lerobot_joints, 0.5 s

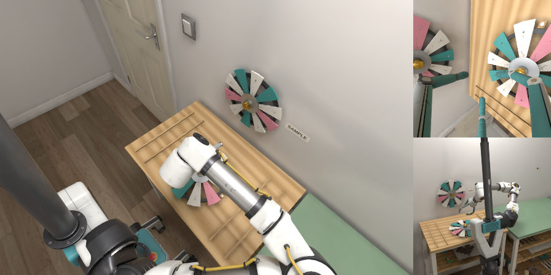R joints 121 45 -79 134 -104 83 112, 521 -29 169, 63 25 -73, -75 42 -51, 69, tips 0 -41 199, 35 21 199, -36 21 199. Torso joints 182. Camera 223 -313 867, 40 39 -83, 71 -71 1
{"j1.pos": 121.5, "j2.pos": 44.9, "j3.pos": -79.2, "j4.pos": 133.7, "j5.pos": -104.4, "j6.pos": 82.9, "j7.pos": 111.8, "grip.pos": 40, "thumb_x.pos": 0.0, "thumb_y.pos": -41.1, "thumb_z.pos": 199.1, "index_x.pos": 35.5, "index_y.pos": 20.8, "index_z.pos": 199.5, "middle_x.pos": -35.5, "middle_y.pos": 20.7, "middle_z.pos": 199.2, "t1.pos": 181.9}

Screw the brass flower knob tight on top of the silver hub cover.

{"done": true}
